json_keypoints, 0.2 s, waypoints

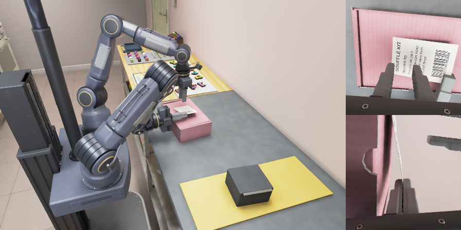R 456 6 106, 100 2 2, -3 20 98, 0. L 478 92 146, 2 0 -100, 8 -100 0, 26. Base. Camera 135 -818 708, 25 79 -56, 95 -31 0
{"right": {"points": [336.4, 3.4, 103.7, 456.6, 3.7, 96.7, 456.1, 7.7, 116.3]}, "left": {"points": [475.4, 92.1, 266.1, 480.0, 69.3, 146.1, 476.4, 115.4, 146.1]}, "base": [0.0, 0.0, 0.000]}

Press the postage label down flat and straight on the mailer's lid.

{"right": {"points": [336.4, 3.6, 103.4, 456.6, 3.7, 96.2, 456.1, 7.8, 115.8]}, "left": {"points": [475.9, 84.5, 228.3, 480.4, 61.1, 108.4, 476.9, 107.1, 108.2]}, "base": [0.1, 0.0, 0.000]}
